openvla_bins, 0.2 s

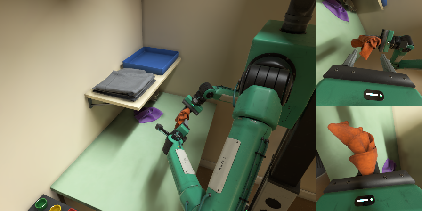R 131 62 1183, -63 67 39, -73 -68 0, 14. L 113 107 1040, 26 -29 92, 66 -65 -39, 72. Base. Camera 953, 2 -83 -56

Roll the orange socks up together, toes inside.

128 128 128 128 128 128 27 130 132 129 135 121 155 166 128 128 128
